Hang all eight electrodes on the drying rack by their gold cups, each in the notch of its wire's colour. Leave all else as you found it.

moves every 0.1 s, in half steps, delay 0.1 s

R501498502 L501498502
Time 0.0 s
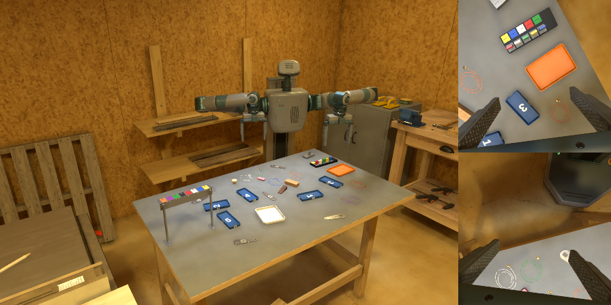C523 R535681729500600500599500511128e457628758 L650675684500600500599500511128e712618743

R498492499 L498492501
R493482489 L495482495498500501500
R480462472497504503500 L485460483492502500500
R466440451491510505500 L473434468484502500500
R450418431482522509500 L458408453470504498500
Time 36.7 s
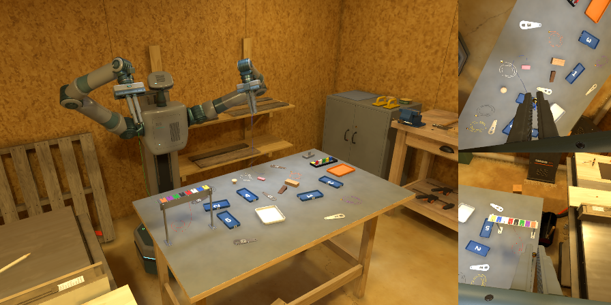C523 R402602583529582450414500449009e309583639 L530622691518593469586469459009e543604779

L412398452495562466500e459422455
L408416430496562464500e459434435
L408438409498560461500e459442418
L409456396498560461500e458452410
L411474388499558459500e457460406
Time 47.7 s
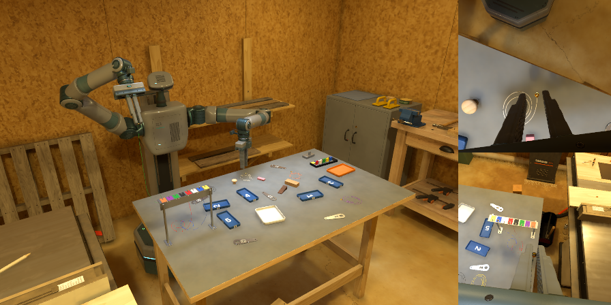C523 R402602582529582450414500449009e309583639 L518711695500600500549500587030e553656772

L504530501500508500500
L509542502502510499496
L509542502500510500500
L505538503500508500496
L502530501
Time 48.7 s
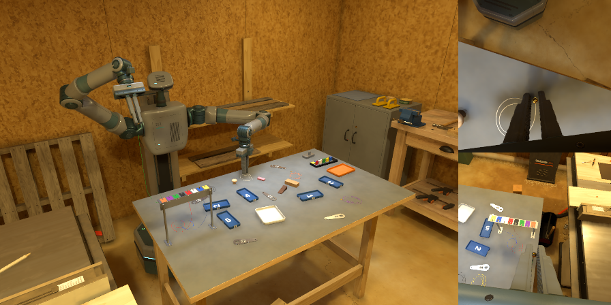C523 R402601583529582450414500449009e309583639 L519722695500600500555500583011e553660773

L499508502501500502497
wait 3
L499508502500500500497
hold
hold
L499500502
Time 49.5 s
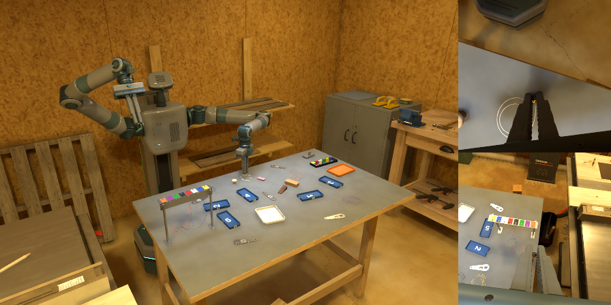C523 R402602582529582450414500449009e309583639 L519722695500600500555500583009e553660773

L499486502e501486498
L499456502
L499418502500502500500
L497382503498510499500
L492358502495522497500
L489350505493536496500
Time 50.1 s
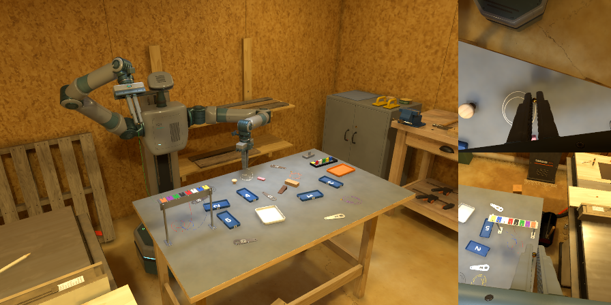C523 R402602583529582450414500449009e309583639 L519708695500600499558501581009e553652772

L483348507490548494500
L480356510490560492500e496434493
L477364508487568489500e495424504
L477374508486572487500e494428508
L475380509486574485500e491428511
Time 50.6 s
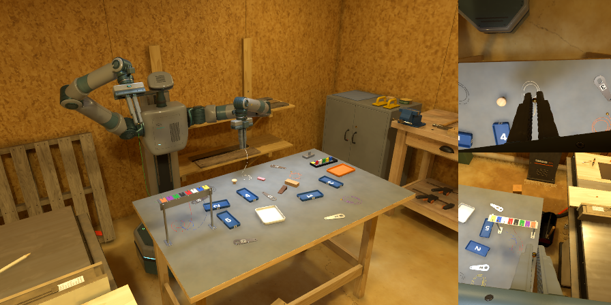C523 R402602582529582450414500449009e309583639 L516676696503599489586503551009e553637773

L477384508487574483500e489436507
L477384506486572481500e488434510
L477384506486572479500e486436508
L475384507487572477500e483430513
L474384505487572475500e480432512
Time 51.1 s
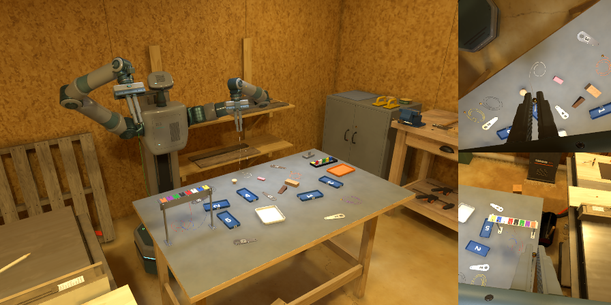C523 R402602582529582450414500449009e309583639 L511650697507597475600492497009e550622775

L473384501488570472500e476426511
L471386493488570470500e475430501
L467388486489568468500e472428495
L463392473488568466500e471434479
L457398458490566463500e465428472
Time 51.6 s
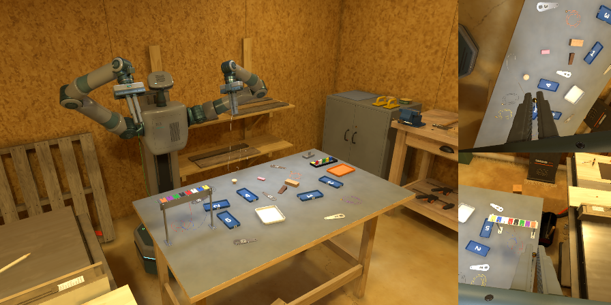C523 R402602582529582450414500449009e309583639 L505624696511592461579468448009e544606776

L451408443489566461500e464432460
L447420429491566459500e465438447
L444436418490564457500e467454432
L443452408490562457500e468464422
L443466399492562455500e469474419
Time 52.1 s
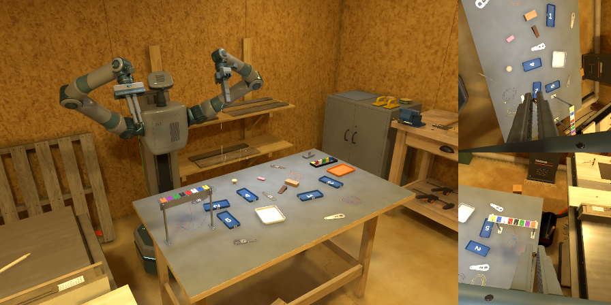C523 R402602582529582450414500449009e309583639 L494606681515585449532447422009e536593763

L444476395491560453500
L444486395491560451500
L444492395492558448500
L444494395492556448500
L445494393493554446500e464492421
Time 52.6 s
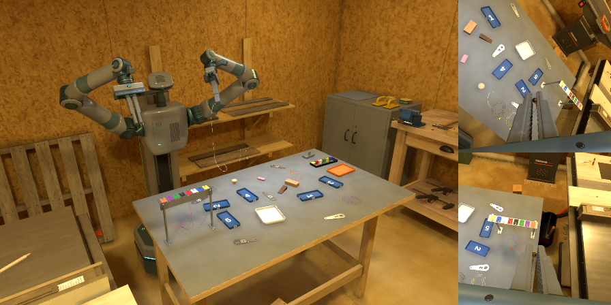C523 R402602582529582450414500449009e309583639 L482602657519575437473442423009e528589745

L445496393493552444500e461492426
L444496393494552441500
L442496394494550441500
L443496391494548441500e454508417
L439496386492544442500
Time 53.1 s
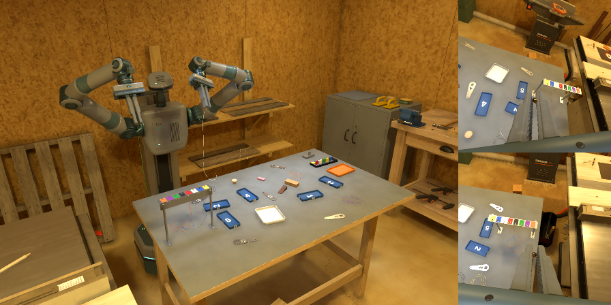C523 R402602582529582450414500449009e309583639 L470602633522564427425463445009e518587727

L437496378490540442500
L431496372488532447500
L430496368486524456500
L431502363485516469500
L436508360484510480500
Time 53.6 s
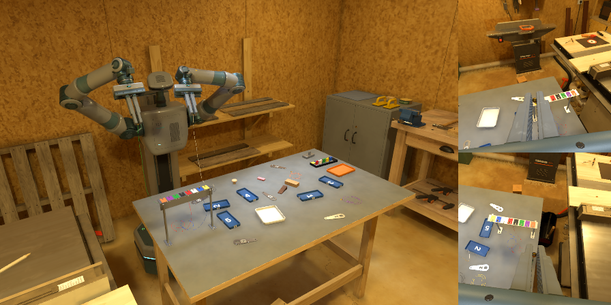C523 R402602582529582450414500449009e309583639 L455601604524550417405495469009e502589708

L454530363487504489500
L479560373488500495500
L506592395491500498500e477568438
L524620421e503578451
L529638446e521584463
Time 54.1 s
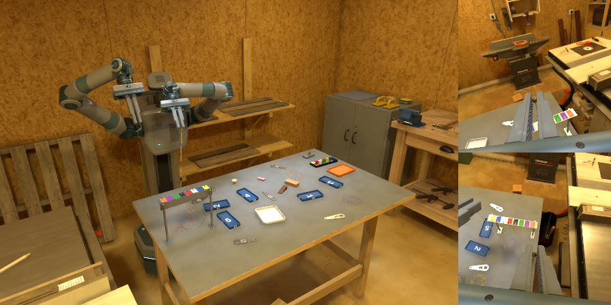C523 R401602582529582450414500449009e309583639 L448614576526542413404501472009e492600692

L524650468e526590468
L516656483e525590470
L508658492498500501500
L505648495
L505634496
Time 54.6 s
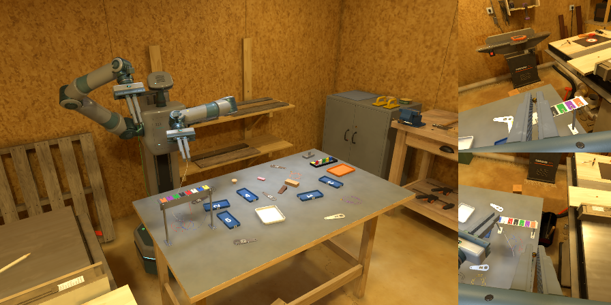C523 R402602582529582450414500449009e309583639 L452647569525541412404500472009e497619686

L506604498
L502574501
L502540501
L501516502
L501502502
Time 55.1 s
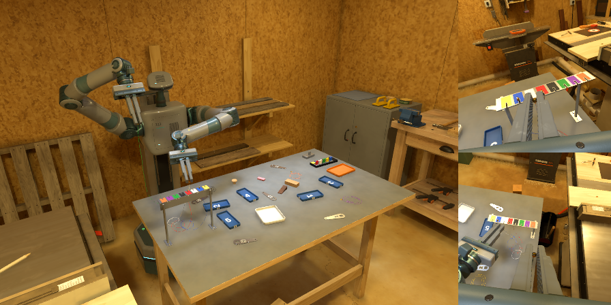C523 R402602582529582450414500449009e309583639 L452667568525541412404500472009e498629684

hold
hold
hold
hold
L502496506
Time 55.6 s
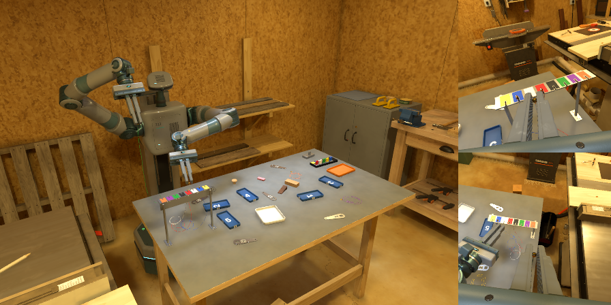C523 R402602582529582450414500449009e309583639 L452667568525541412404500472009e498629684

L504496505
hold
hold
hold
hold
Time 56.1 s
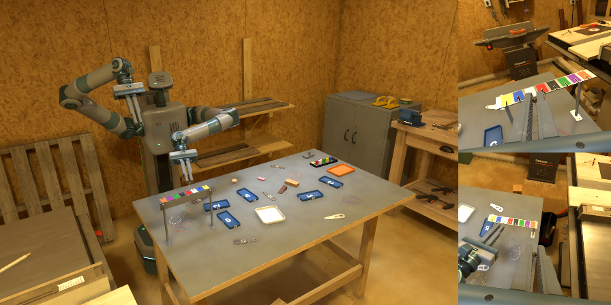C523 R402602582529582450414500449009e309583639 L453667568525541412404500472009e498629684

L506504490
L511510478
L515514471
L515512473
L516508477
L516502481
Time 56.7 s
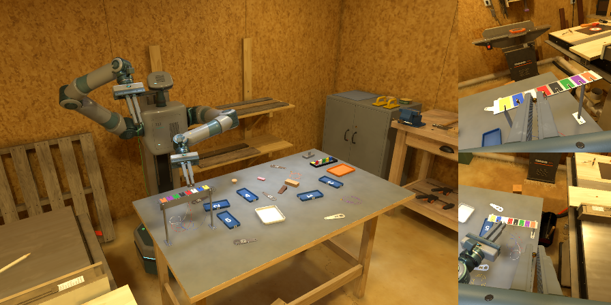C523 R402602582529582450414500449009e309583639 L455669563525541412404500472009e497632683

L514498482
L512498484
L509500487
L506502492
L503502497
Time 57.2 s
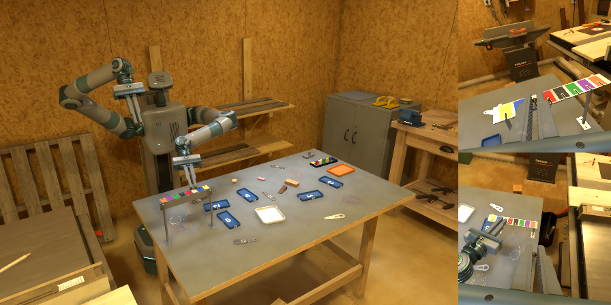C523 R402602582529582450414500449009e309583639 L458670558525541412404500472009e496633682

L504504499
hold
L502504501
hold
hold
L501504502500500500506
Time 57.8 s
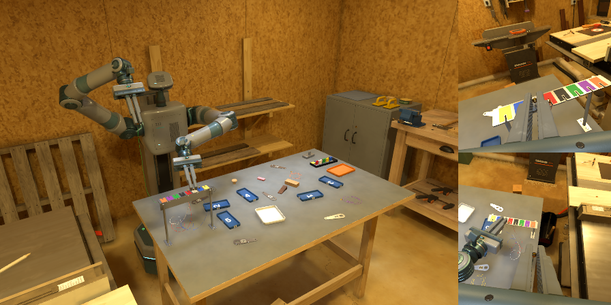C523 R402602582529582450414500449009e309583639 L458670558525540412404500472009e496633682

hold
L501504502
hold
L498504509
L495502520
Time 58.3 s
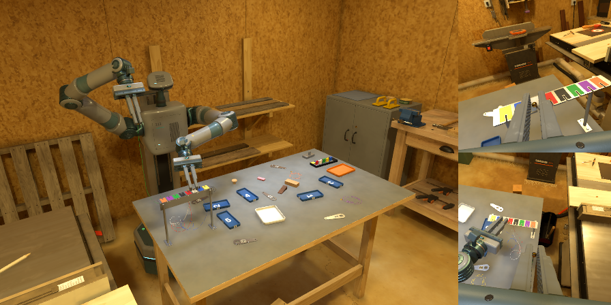C523 R402602582529582450414500449009e309583639 L458670558525540412404500472015e496633682

R502498506 L488488545502500501500
R499496513 L481468576
R497496526 L496452597500496508500
R494496539 L532448607499490519500e569464554
R493498550498500499500 L575468600501484533515
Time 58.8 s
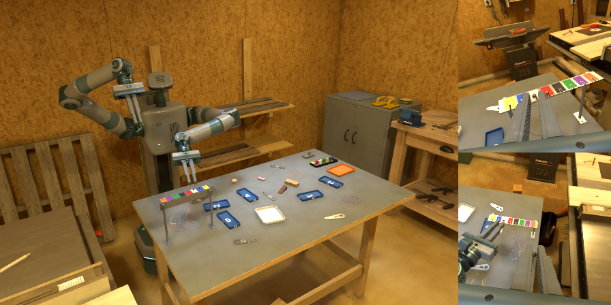C523 R401602584529582450414500449009e307583640 L456665570525542413404498471015e504628688

R490498563495500497500 L614496583501476548500
R490498575491500496500 L630516566502468562500
R487498587488500493500 L632528559503462570500
R495496588485500490500e460494528 L626526557502456576500
R512496582482500488500e477492521 L620528558502452576500
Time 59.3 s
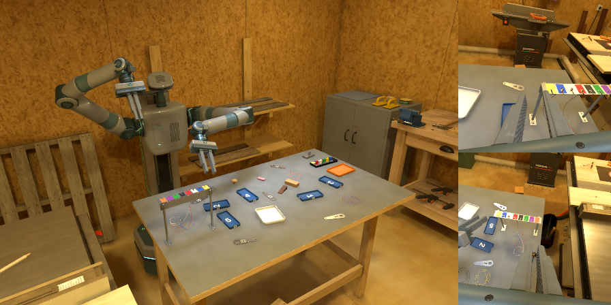C523 R399602599532577445414499449009e298583644 L481666587524553418421461452030e526635705

R534498547483500490500e507500496 L615526562504448576500
R553500496483500490500e528510474 L613530564506444573500
R560500448482500488500 L611530565505442571500
R560500425480500489500 L607530566505440569500
R555496421480500489500 L605528573506436567500e540530564
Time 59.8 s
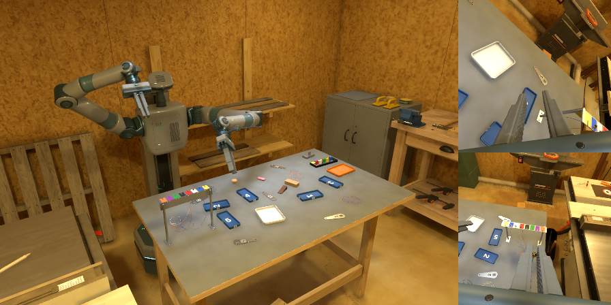C523 R408602601538565435414500450009e302584641 L506672600520568429479432429030e538644720

R553494421480500487500 L600524578507434564500e534520561
R552496419480500487500e531520471 L597526581509432562500e531518558
R550504418478500487500e533526468 L595528582508430560500e528520557
R552508417478500487500e532520466 L593524582510428558500
R550518420480500489500 L590528585511426555500
